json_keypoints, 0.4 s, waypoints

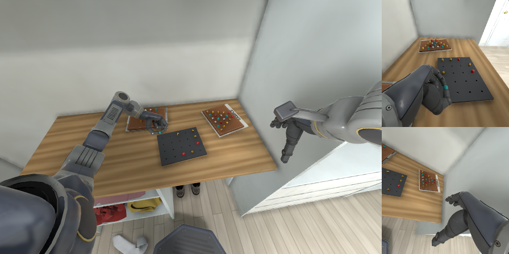R 390 -181 297, 0 0 -100, 100 2 0, 96, tips 15 -12 123, 21 106 124, 4 106 125, -13 107 122, -28 104 102. L 521 253 55, -46 -39 -80, -64 76 0, 2, tips 18 -34 106, 19 -58 108, 6 -45 64, -10 -43 57, -22 -42 52. Base. Camera 111 15 619, 65 13 -75, 19 -98 0
{"right": {"points": [390.1, -180.9, 417.1, 331.9, -181.6, 297.2, 447.9, -179.6, 297.0], "thumb": [14.9, -12.1, 123.1], "index": [21.1, 105.7, 124.2], "middle": [3.9, 106.3, 125.3], "ring": [-12.5, 106.7, 121.6], "little": [-28.2, 104.4, 102.2]}, "left": {"points": [576.3, 299.3, 151.2, 514.1, 261.3, 55.2, 528.5, 244.2, 55.2], "thumb": [17.7, -33.9, 105.9], "index": [18.7, -57.7, 107.9], "middle": [6.2, -44.6, 64.0], "ring": [-10.1, -43.0, 56.6], "little": [-21.7, -41.6, 51.8]}, "base": [0.0, 0.0, 0.000]}

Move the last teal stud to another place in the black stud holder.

{"right": {"points": [390.1, -180.9, 417.1, 331.7, -181.5, 297.3, 447.7, -179.4, 296.9]}, "left": {"points": [577.8, 296.8, 126.8, 515.5, 256.1, 32.2, 528.8, 240.8, 32.2], "thumb": [17.7, -35.8, 104.8], "index": [19.4, -53.7, 105.7], "middle": [6.2, -44.7, 64.0], "ring": [-10.2, -43.3, 56.4], "little": [-21.1, -40.8, 52.1]}}
